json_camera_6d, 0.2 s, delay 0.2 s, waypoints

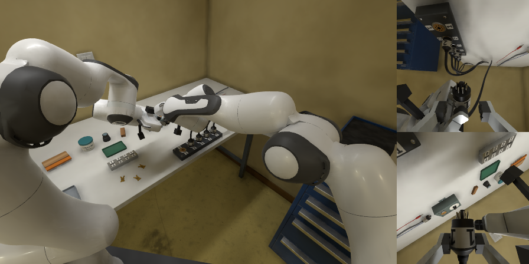R -143 -69 889, -66 30 69, -75 -13 -65, 31. L -181 -54 877, 76 13 63, -52 -47 72, 45. Camera 1528, 0 -79 -61
{"right": {"position": [-0.143, -0.069, 0.889], "rotation": [0.102, 0.946, -0.307, -0.747, -0.131, -0.652], "gripper": 0.031}, "left": {"position": [-0.181, -0.054, 0.877], "rotation": [-0.387, 0.874, 0.293, -0.518, -0.469, 0.715], "gripper": 0.045}}

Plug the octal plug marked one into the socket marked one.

{"right": {"position": [-0.116, -0.025, 0.884], "rotation": [0.226, 0.956, -0.184, -0.810, 0.079, -0.582], "gripper": 0.000}, "left": {"position": [-0.237, -0.047, 0.834], "rotation": [-0.386, 0.874, 0.295, -0.517, -0.470, 0.716], "gripper": 0.045}}
